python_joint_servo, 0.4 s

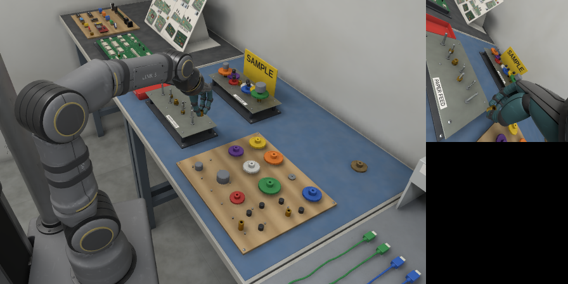R joints -15 -7 26 111 1 38 2, 363 292 103, 0 -1 -100, 78 63 0, 6, tips 13 30 104, 20 49 105, 5 48 105. Torso joints 363. Base. Camera 180 -505 669, 20 74 -64, 97 -25 1
arm.servo_j([-0.262, -0.121, 0.460, 1.940, 0.026, 0.669, 0.040])
arm.gripper.move(0.006)
arm.move_thumb(0.013, 0.030, 0.104)
arm.move_index(0.020, 0.049, 0.105)
arm.move_middle(0.005, 0.048, 0.105)
torso.move(0.363)
base.move(0.000, 0.000, 0.000)

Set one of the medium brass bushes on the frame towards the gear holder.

arm.servo_j([-0.342, 0.071, 0.606, 1.764, -0.297, 0.709, 0.418])
arm.gripper.move(0.000)
arm.move_thumb(0.014, 0.037, 0.102)
arm.move_index(0.019, 0.046, 0.104)
arm.move_middle(0.005, 0.045, 0.103)
